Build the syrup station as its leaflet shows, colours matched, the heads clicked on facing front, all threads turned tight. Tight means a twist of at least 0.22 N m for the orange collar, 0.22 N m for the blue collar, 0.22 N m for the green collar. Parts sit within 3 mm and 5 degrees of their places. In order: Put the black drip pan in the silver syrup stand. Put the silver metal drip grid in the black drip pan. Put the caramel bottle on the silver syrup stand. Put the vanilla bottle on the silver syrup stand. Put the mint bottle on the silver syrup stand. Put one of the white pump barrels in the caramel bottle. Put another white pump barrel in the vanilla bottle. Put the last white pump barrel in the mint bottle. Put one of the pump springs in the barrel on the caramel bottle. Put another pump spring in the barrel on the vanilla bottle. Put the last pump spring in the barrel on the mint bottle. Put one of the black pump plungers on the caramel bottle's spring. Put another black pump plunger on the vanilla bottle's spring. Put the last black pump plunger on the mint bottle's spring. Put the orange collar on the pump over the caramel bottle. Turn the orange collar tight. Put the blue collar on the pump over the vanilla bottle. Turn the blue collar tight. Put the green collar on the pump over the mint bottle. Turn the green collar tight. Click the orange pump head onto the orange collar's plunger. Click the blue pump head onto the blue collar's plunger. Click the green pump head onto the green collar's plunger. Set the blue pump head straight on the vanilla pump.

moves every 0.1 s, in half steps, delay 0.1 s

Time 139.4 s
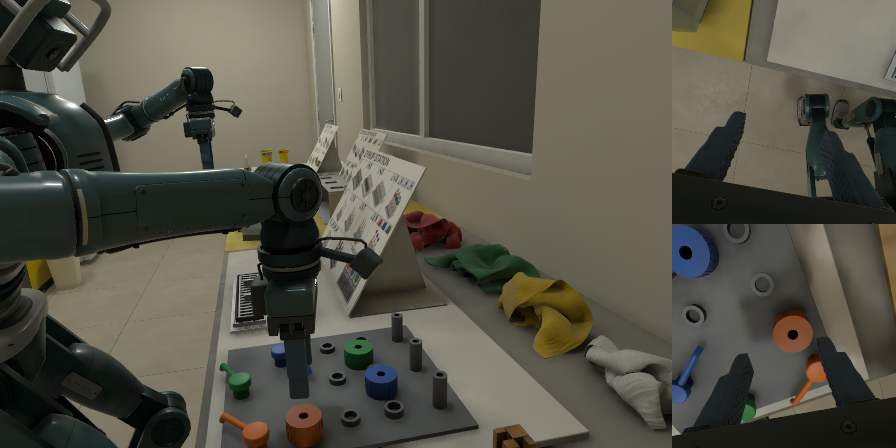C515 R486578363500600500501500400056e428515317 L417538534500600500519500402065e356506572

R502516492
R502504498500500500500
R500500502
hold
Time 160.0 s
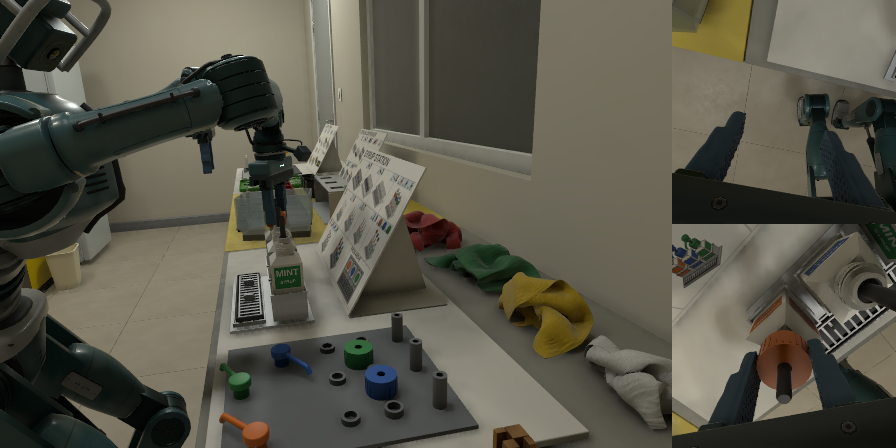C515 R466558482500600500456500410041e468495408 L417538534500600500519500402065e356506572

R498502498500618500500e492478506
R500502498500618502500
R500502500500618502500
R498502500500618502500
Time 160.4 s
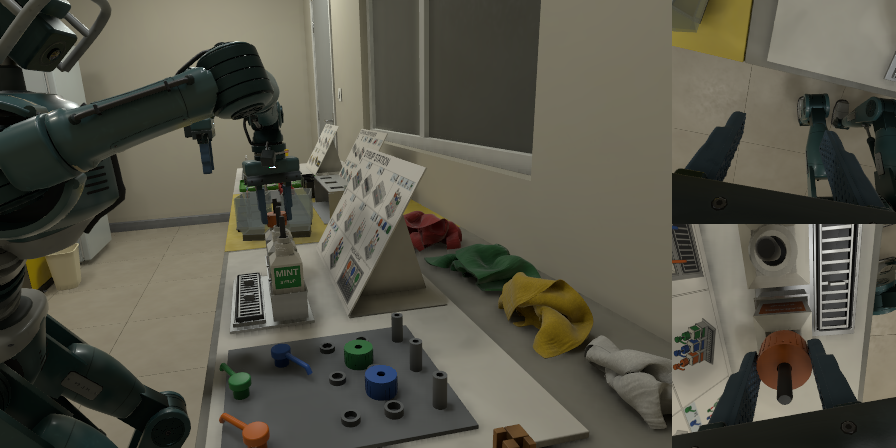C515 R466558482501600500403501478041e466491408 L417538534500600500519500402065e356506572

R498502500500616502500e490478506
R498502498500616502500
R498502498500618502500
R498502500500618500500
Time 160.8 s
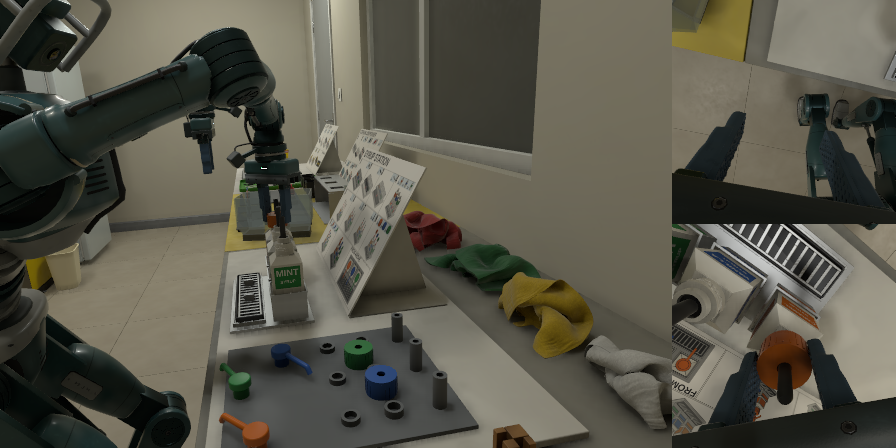C515 R466558482500600500421500562041e464486409 L417538534500600500519500402065e356506572

R498502500500618500500e484472510
R500502500502618500500
R500502498500618500500
R500502498500618500500
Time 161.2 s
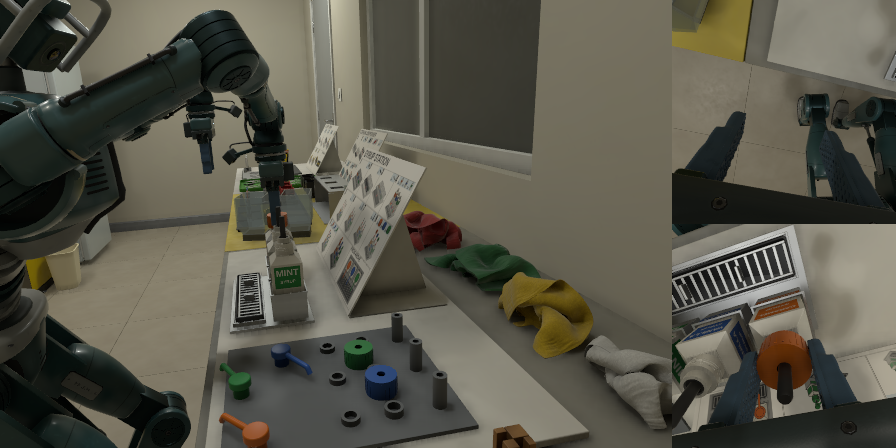C515 R466558482500600500499500600041e461481411 L417538534500600500519500402065e356506572

R500502498500618500500
R500504498500610500500
R500504498500574500500e482478513
R500502498498534500500
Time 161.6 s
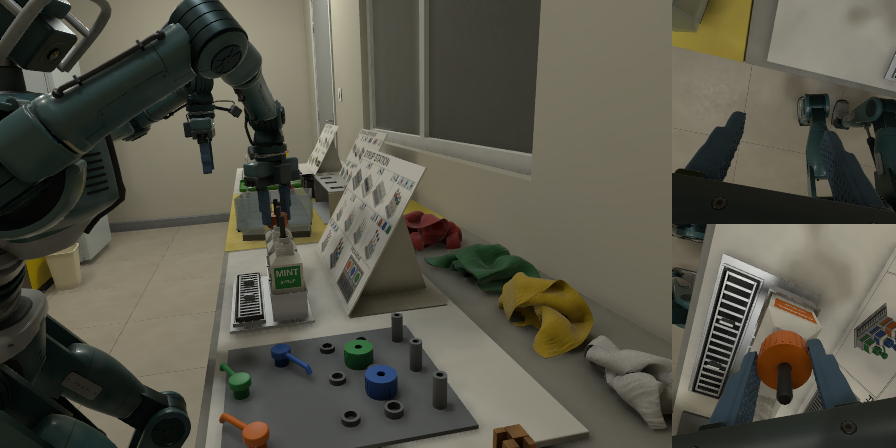C515 R466558482500600501576500565041e458476413 L417538534500600500519500402065e356506572

R500504498498514500500
R500504498498512500500
R500502498498512500500
R500502496498508500510
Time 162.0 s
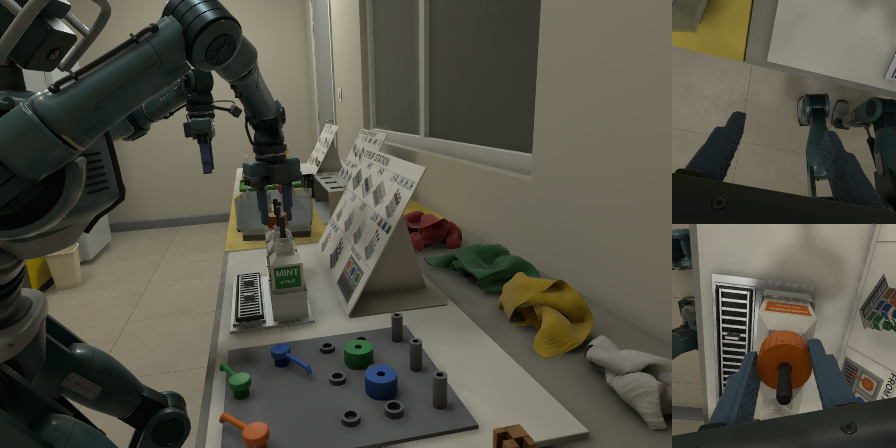C515 R466558482500600500587500549041e456474415 L417538534500600500519500402065e356506572

R500502496498494500509
R500502498498474500500
R500502498498440500500
R500502500500410500500
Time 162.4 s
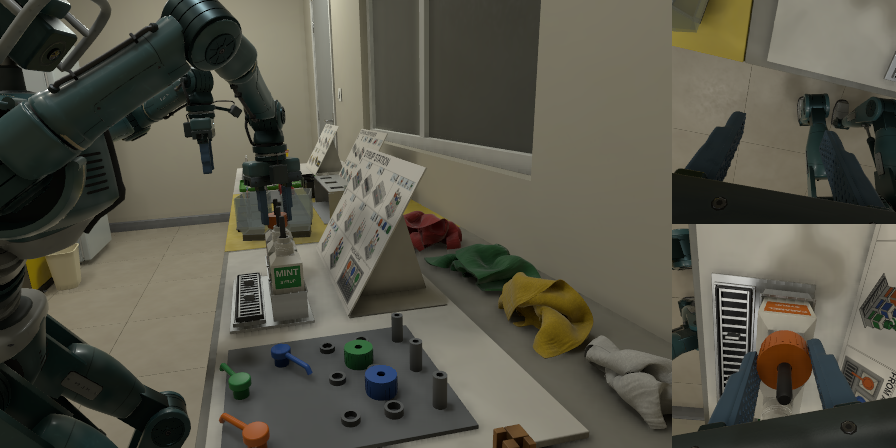C515 R466558482500600500585500553043e456474414 L417538534500600500519500402065e356506572

R500500500500398500500
R500500502500396500500
R500500502498396500500
R500498502498396500500
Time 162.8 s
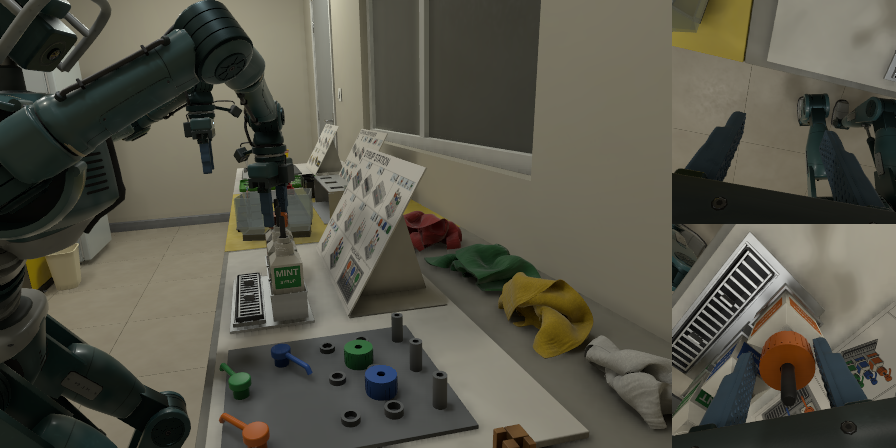C515 R466558481500600500528500596050e460479412 L417538534500600500519500402065e356506572

R500498500500398500500
R500500500500398500500
R500500500500396500500
R500500500500396500500
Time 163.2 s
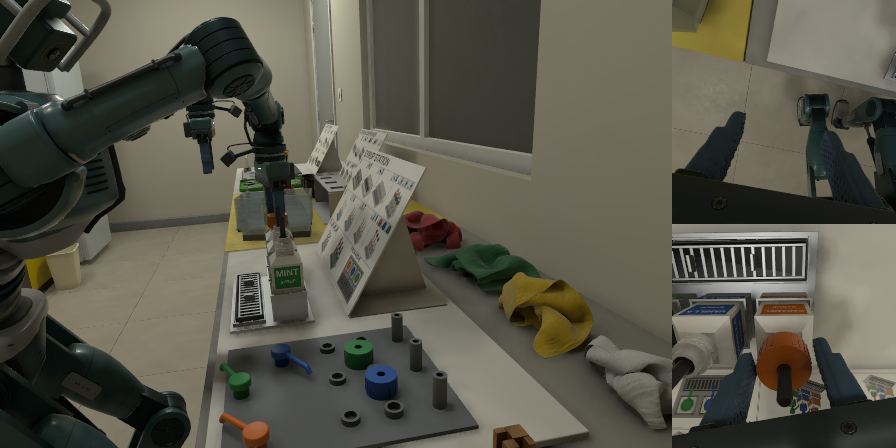C515 R466558481500600500452500588050e463484410 L417538534500600500519500402065e356506572

R500500500498396500500
R500500502498396500500
R500500502500396500500
R500500500500402500500
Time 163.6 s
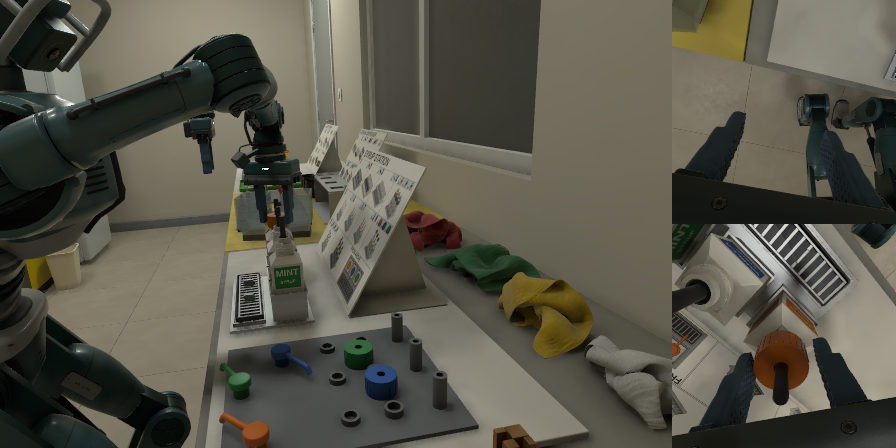C515 R466558482500600500404500527050e466489409 L417538534500600500519500402065e356506572

R500500500500426500500e502506498
R500500500500452500500
R500500500500476500500
hold
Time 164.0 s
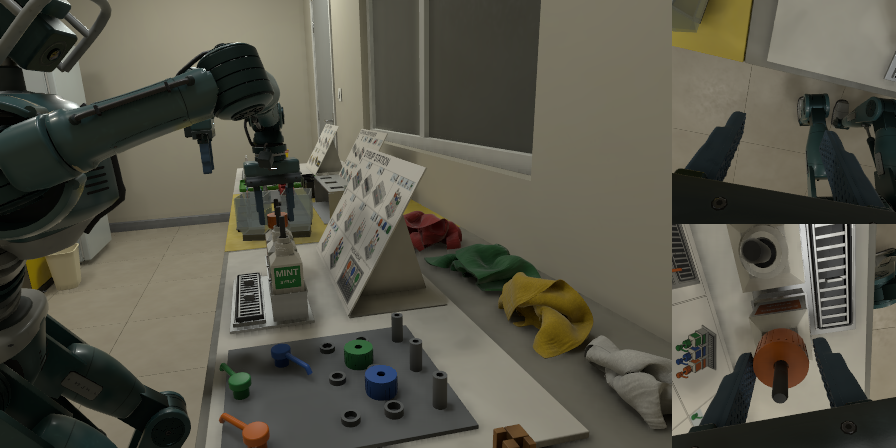C515 R466558482500600500404500471050e467492408 L417538534500600500519500402065e356506572

hold
hold
R500500500500512500486
R500500500500528500500
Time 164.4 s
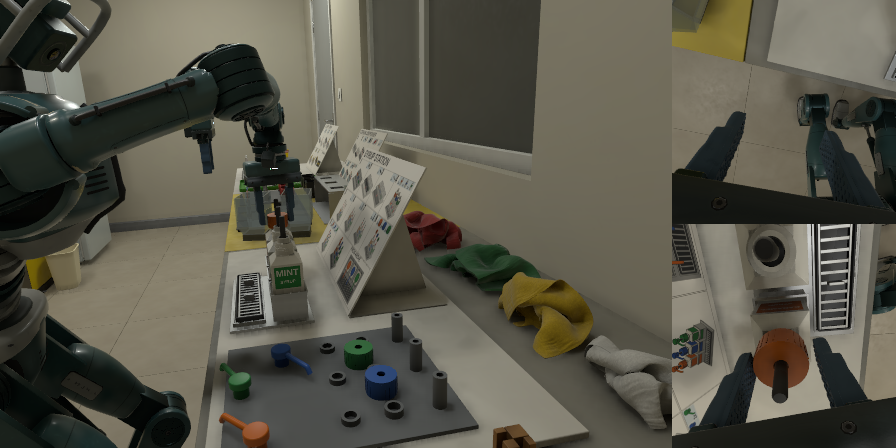C515 R466558482500600500405500469050e467492408 L417538534500600500519500402065e356506572

R500500500500558500500
R500502500500586500500
R498502500500598500500
R498502498500602500494e490476506
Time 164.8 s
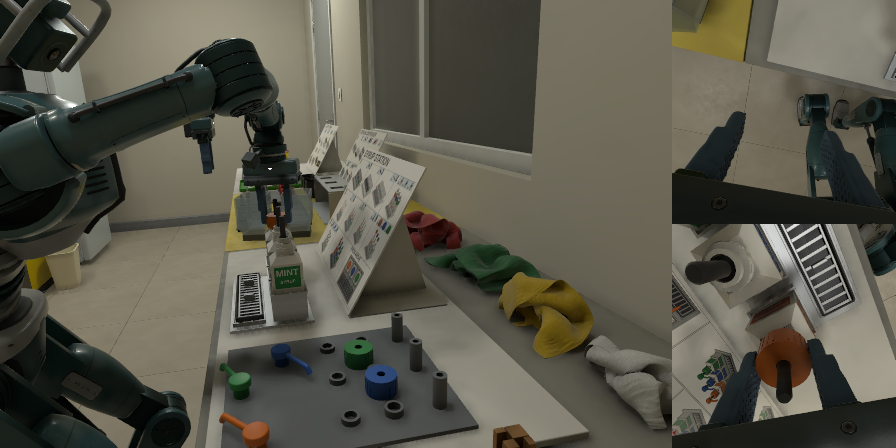C515 R466558482500600500402500518041e466490409 L417538534500600500519500402065e356506572

R498502498500602502500
R498502498500600502500
R498502500500600502500
R498502500500602500500
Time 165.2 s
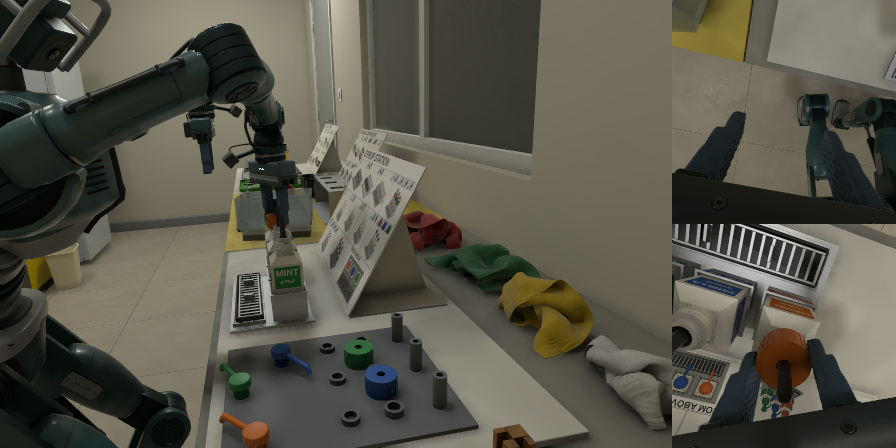C515 R466558482501600500442500582041e464486409 L417538534500600500519500402065e356506572

R498502500500602500500
R498502498500600502500e486476510
R500502498500592502500
R498502498498580502500
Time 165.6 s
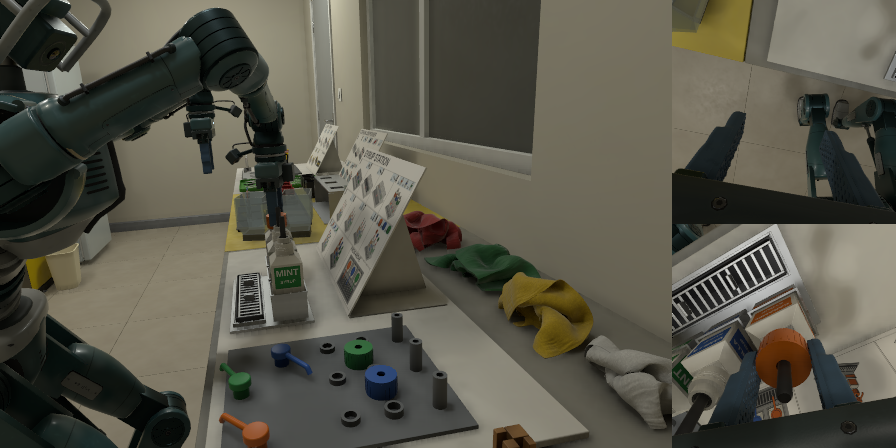C515 R466558482501600501514499599041e462481411 L417538534500600500519500402065e356506572

R498502500498564500500
R498502498498550500500
R500502498498538502500
R500502498498526502500
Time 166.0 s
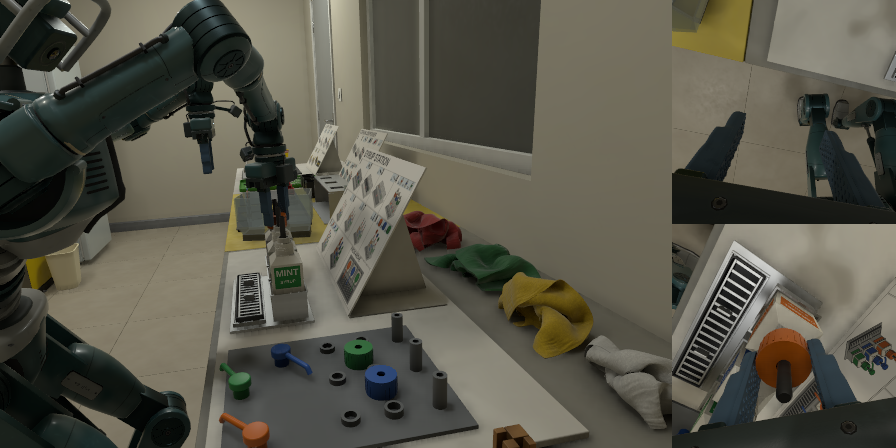C515 R466558482501600501556499583041e459478412 L417538534500600500519500402065e356506572

R498502498498514500500
hold
hold
R498502498498506502490
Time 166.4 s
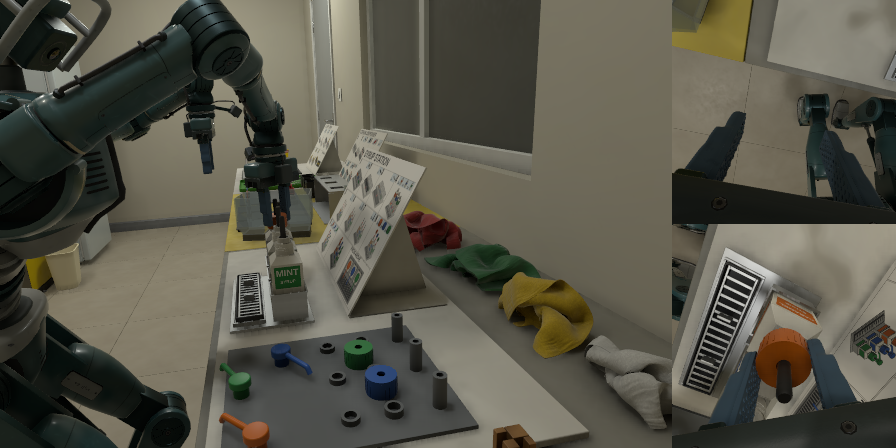C515 R466558482501600501563499577041e459477413 L417538534500600500519500402065e356506572

R498502498498512502500
R498502498498512502500
R498502498498510502500
hold
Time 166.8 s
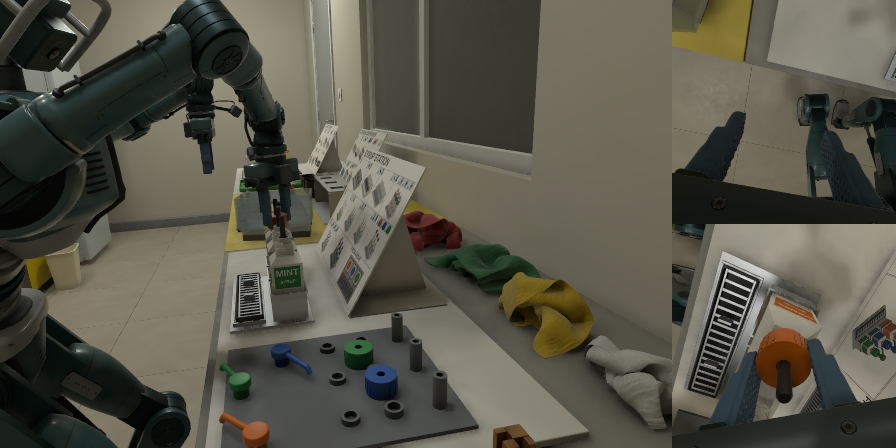C515 R466558482501600501568499573040e458477413 L417538534500600500519500402065e356506572

hold
R500500500500500500500
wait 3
R500500500500500500511
hold
hold
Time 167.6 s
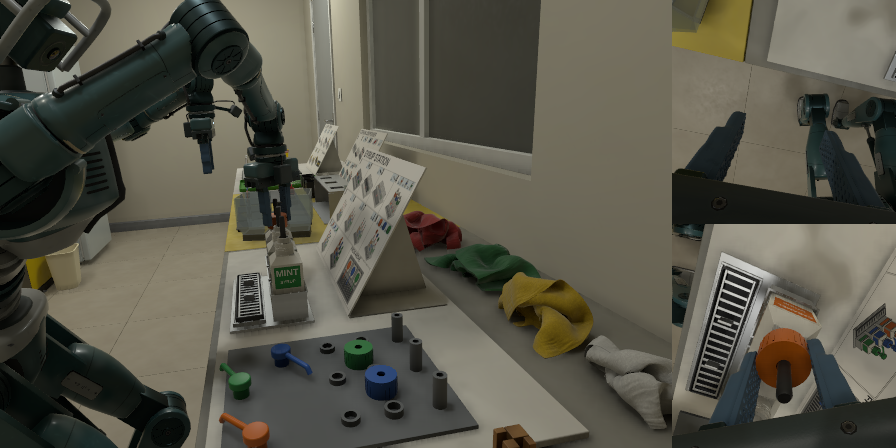C515 R466558482501600501569499573044e458476413 L417538534500600500519500402065e356506572

hold
R500498500
R500474500498504502500
R500444498498502502504
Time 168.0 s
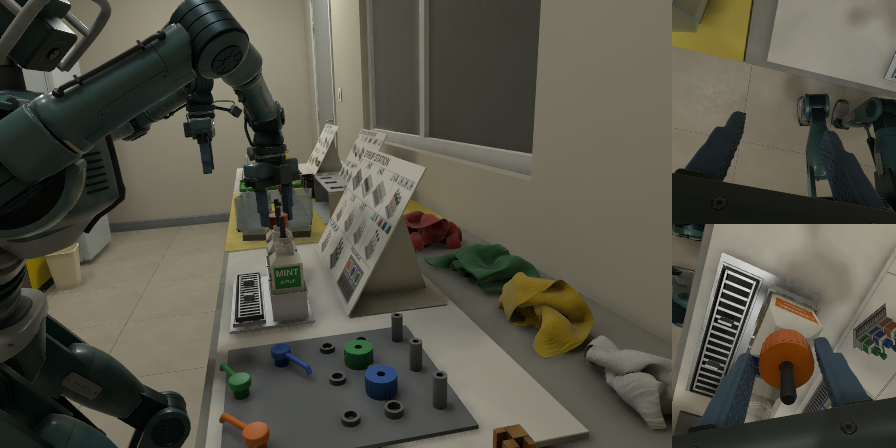C515 R466558482501600501569499573051e458476413 L417538534500600500519500402065e356506572

R509422482498488500500
R519414459500474500500
R532434429500462500500
R545466401498452500500
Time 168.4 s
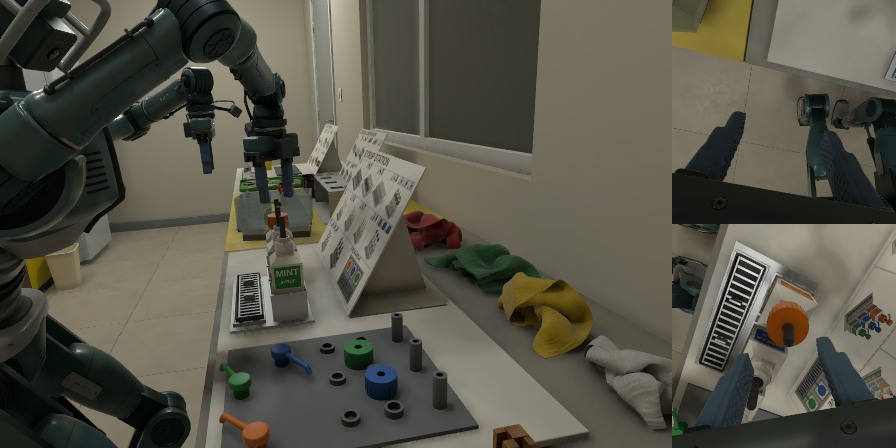C515 R468543477500600500562500578055e457471406 L417538534500600500519500402065e356506572

R551494389498446500500
R551512387500442500500
R549524387498438500500
R549530389498436500500
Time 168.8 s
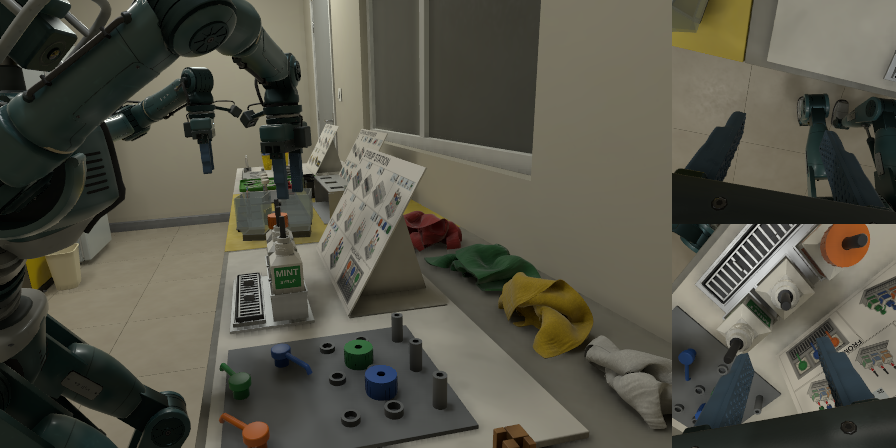C515 R478540454500600500527499596055e461473383 L417538534500600500519500402065e356506572

R549536391498434502500e499540408
R547542391498434502500e492540414
R547546393498434500500
R547548393498432500500
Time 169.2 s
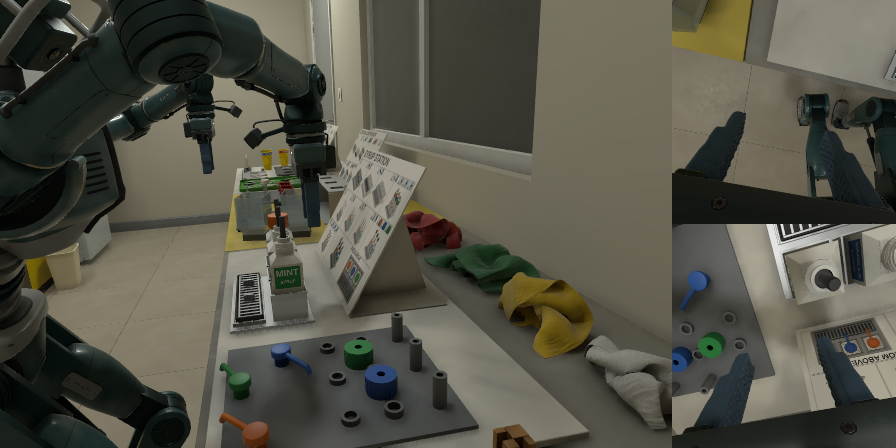C515 R488548430500600500478499597055e461482362 L417538534500600500519500402065e356506572

R547550395498434500500
R545554397498436500500
R545558399498438500500
R545560401498442500500
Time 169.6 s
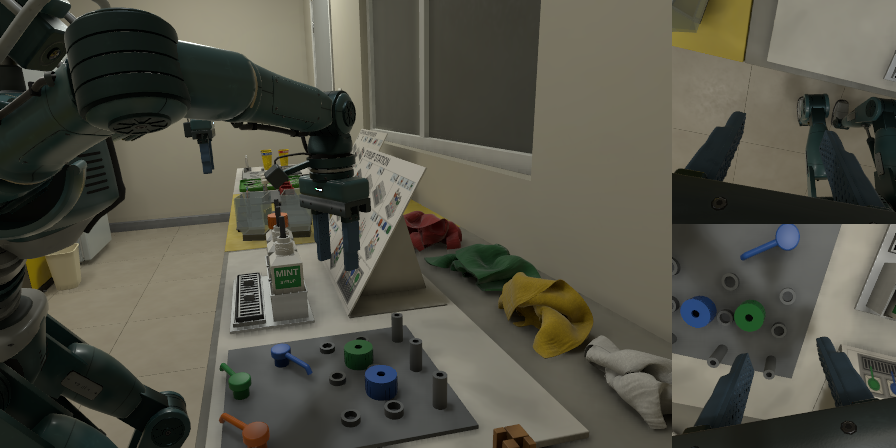C515 R498559407500600500434500575055e457493346 L417538534500600500519500402065e356506572

R541566407498448500500
R537570413498452500500
R528564435498462500500
R519552461500476500500
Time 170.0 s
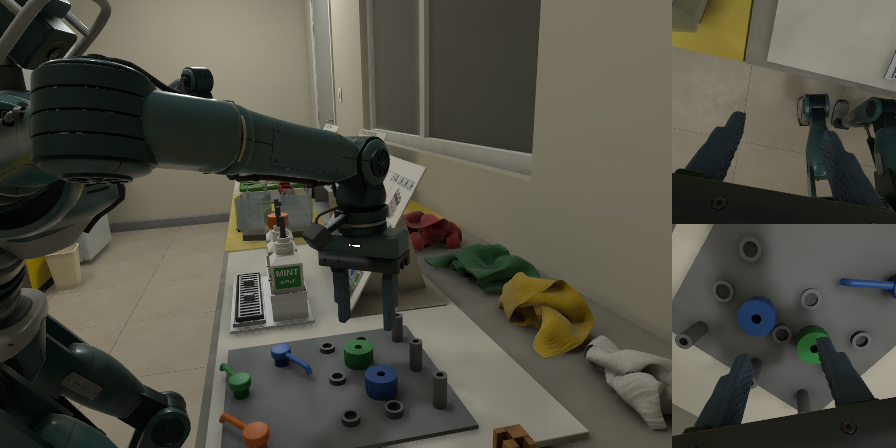C515 R507574386500600500410500543055e454502338 L417538534500600500519500402065e356506572

R509532480500488500500
R502512494
hold
hold
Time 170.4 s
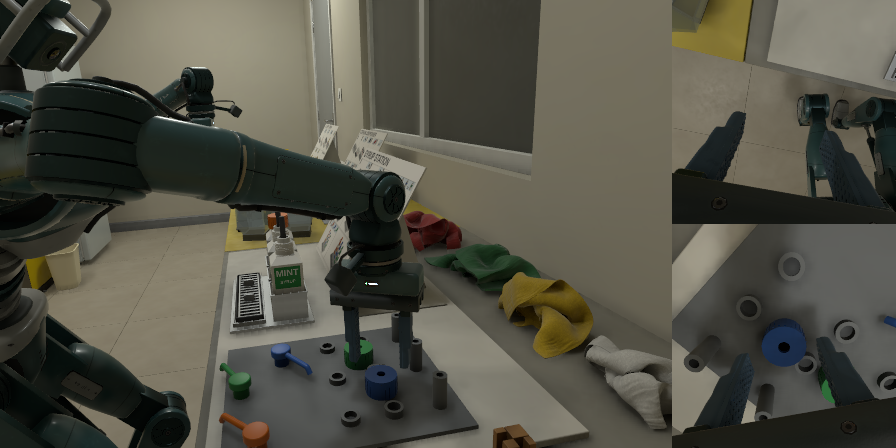C515 R510581380500600500405500533055e454505337 L417538534500600500519500402065e356506572

R500512502
R500528502
R500540502
R500542500500498500480
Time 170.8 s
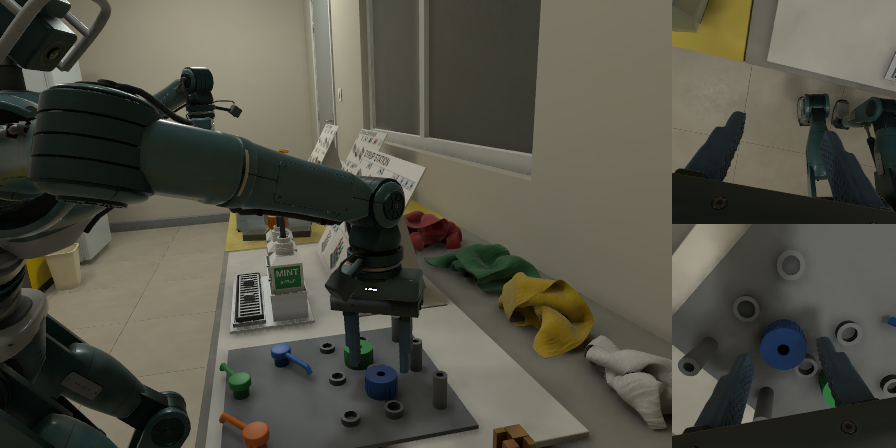C515 R510584381500600500406500533055e454506338 L417538534500600500519500402065e356506572

R500528500
hold
hold
hold
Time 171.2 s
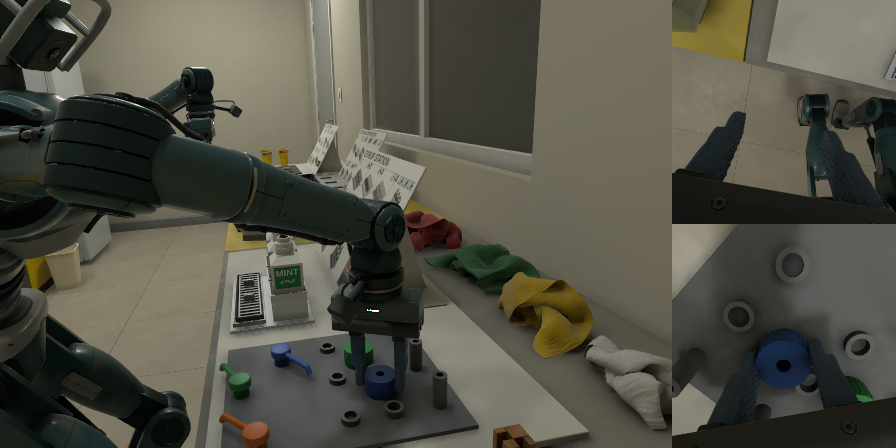C515 R510590381500600500405500532041e455508339 L417538534500600500519500402065e356506572

hold
R498498500500500500494
R500488500
R498474502500496500500
R489444520500476500500
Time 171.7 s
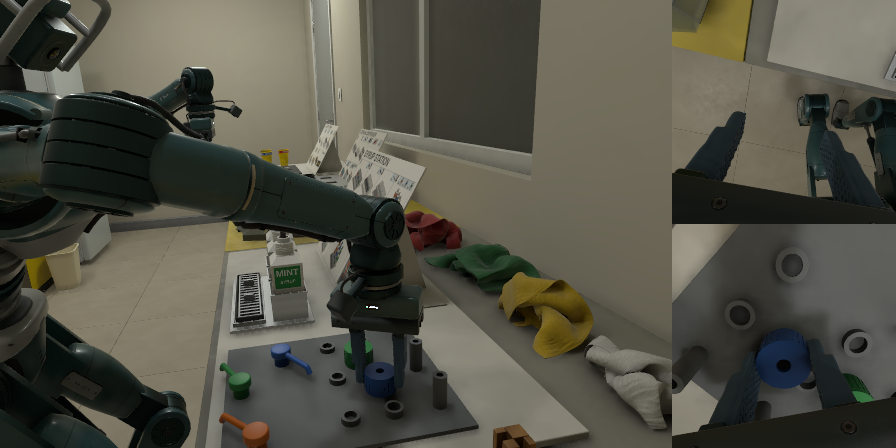C515 R510588381500600500405500532040e455508339 L417538534500600500519500402065e356506572

R481418543500452500500
R470408565500428500500
R460412581498414502500
R457420587498408502500e515464528
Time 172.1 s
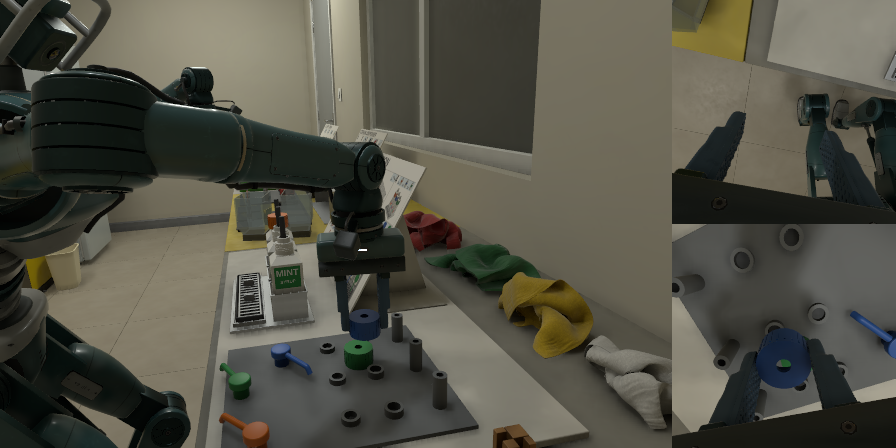C515 R505571392501600500401501489040e454503338 L417538534500600500519500402065e356506572

R457428589500404502500e519462537
R457436587500404502500
R458442585498404502500
R458446585498402502500
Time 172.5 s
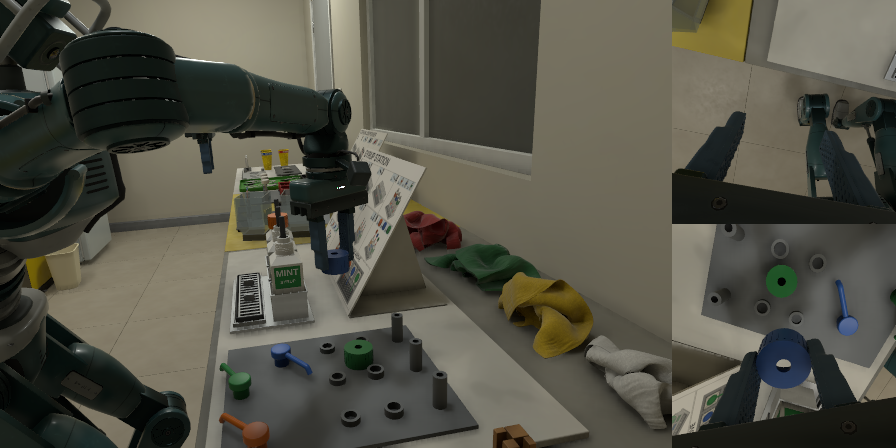C515 R495555411501600500433500426040e458496345 L417538534500600500519500402065e356506572

R457448587500402502500e520470555
R455450589500404502500e520470561
R455450591500404502500e520472569
R451454597500404502500e520476577
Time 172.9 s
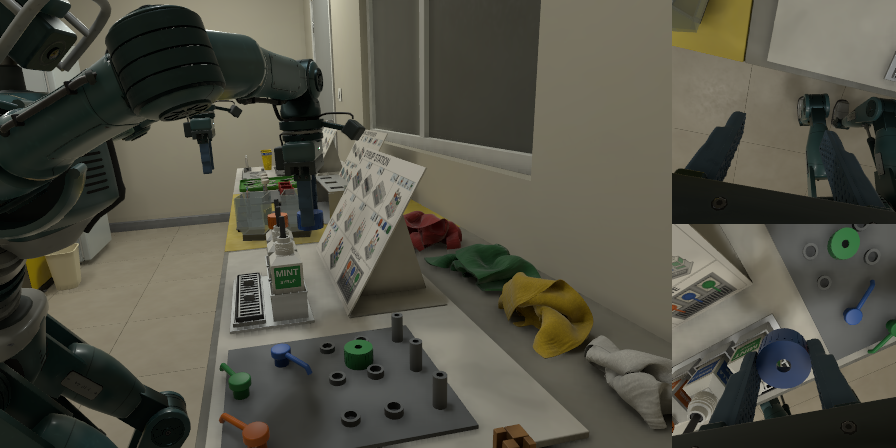C515 R485544430501600500501500400040e463490357 L417538534500600500519500402065e356506572

R449456603500404502500e518478587
R447466609500410500500e513482596
R447480607500418500500e509490596
R458506581500438500500
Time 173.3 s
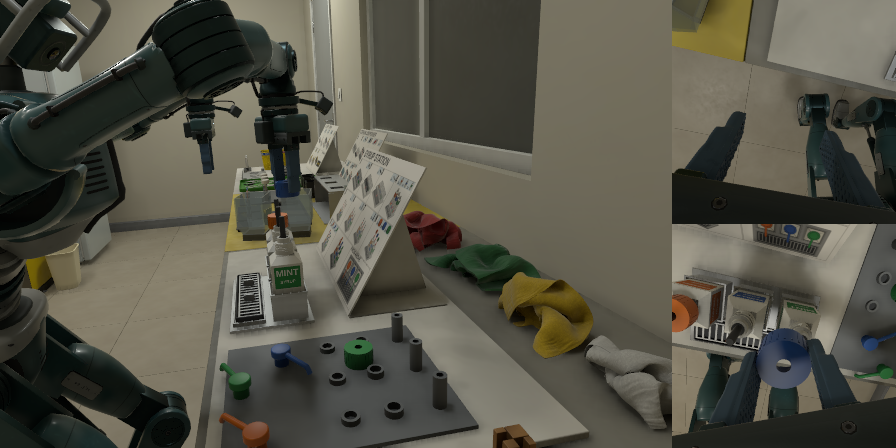C515 R474535453500600499566499425040e466485376 L417538534500600500519500402065e356506572

R475528547500460500500
R489524520502480502500
R498508506
hold
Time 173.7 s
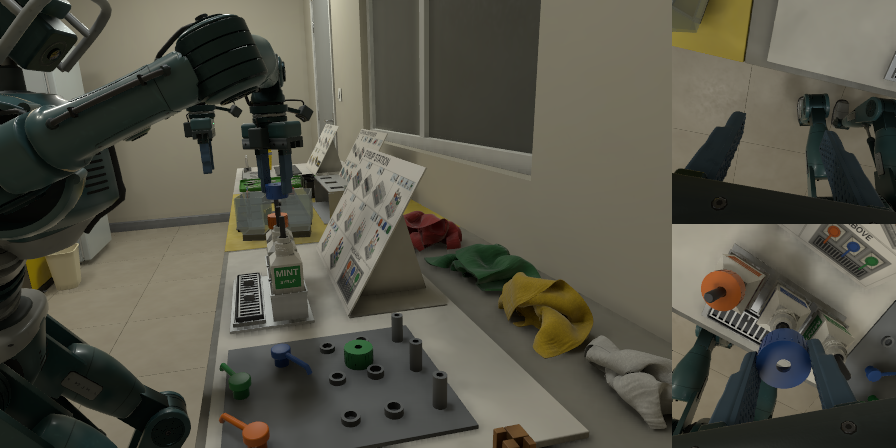C515 R469539462500600500583500445040e468486388 L417538534500600500519500402065e356506572

hold
hold
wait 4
R498518498
R498538498
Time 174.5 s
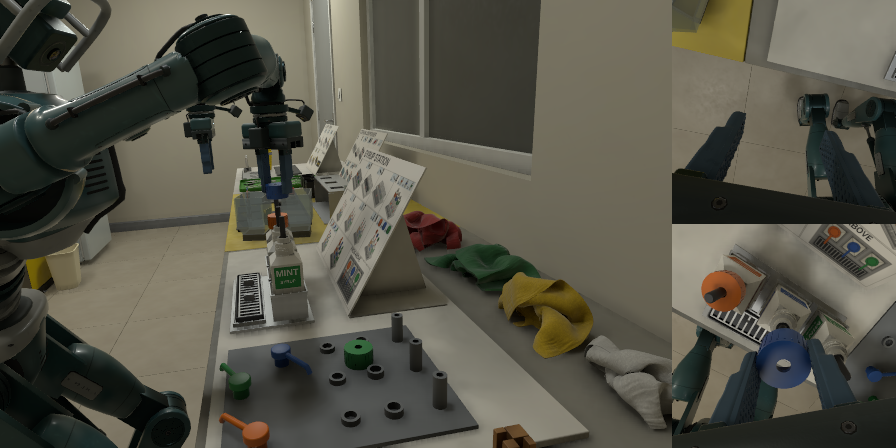C515 R470539462500600500583500444040e468486388 L417538534500600500519500402065e356506572

R498548500
R498548500
R498544500
R500540500
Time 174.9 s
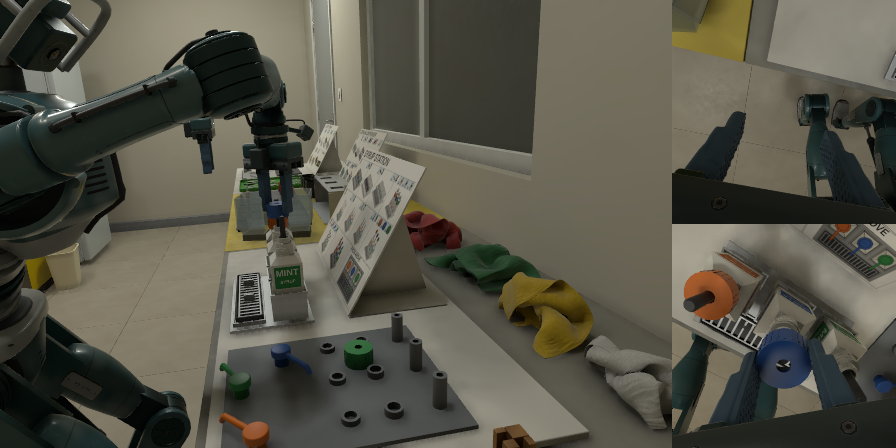C515 R469549462500600500583500444040e469491388 L417538534500600500519500402065e356506572

R500534500e502506502
R500528500e502506502
R498514500
R498506500
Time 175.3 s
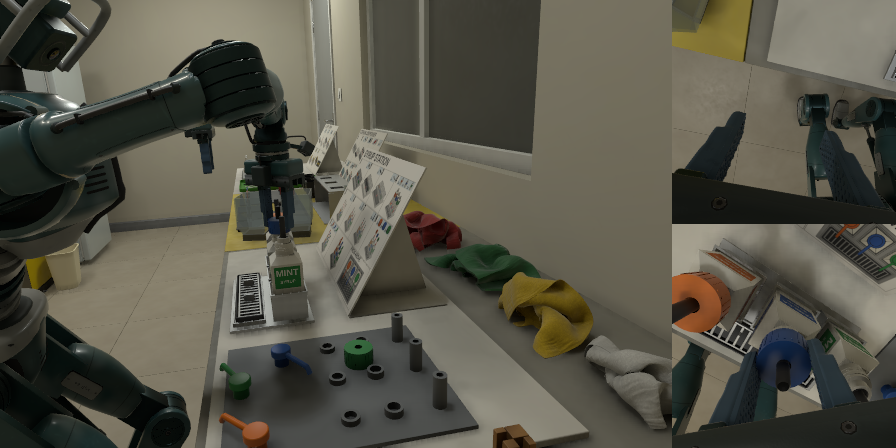C515 R469556462500600500583500444040e470493388 L417538534500600500519500402065e356506572

hold
hold
hold
R500502500500510500500
R500502500500528500500
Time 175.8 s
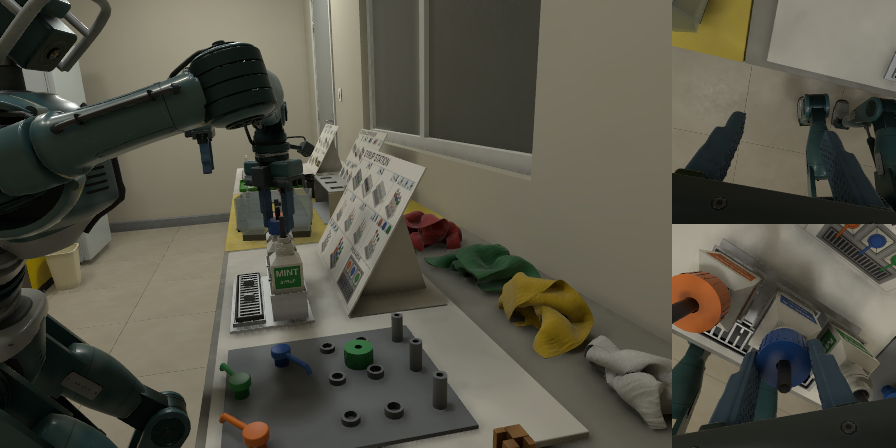C515 R469556462500600500583500444040e470494388 L417538534500600500519500402065e356506572

R500502500500562500500
R500502500500594500500e496484504
R500504500500610500500
R500504500500612500500
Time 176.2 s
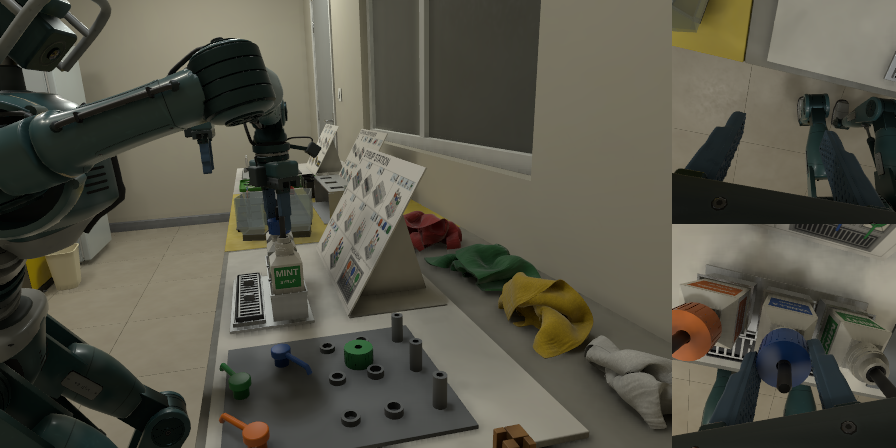C515 R469556462500600500551500414040e470492388 L417538534500600500519500402065e356506572

R498504498500610500500e494482504
R498504498500610500500
R498504498500610500500
R498504498500610502500e492478506
